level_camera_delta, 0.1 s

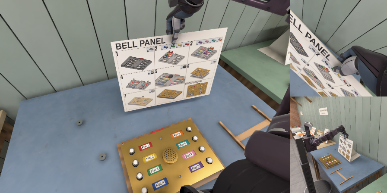R 96 233 459, 5 99 -13, -36 14 92, 0, tips 14 33 104, 20 44 105, 6 43 105, -9 35 47, -18 35 43. Base. Camera 564, 0 76 65, 100 0 0

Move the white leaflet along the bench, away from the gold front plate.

R516525507500499500500t501522490i498490495m498491495r500500500l501500500 B500500500
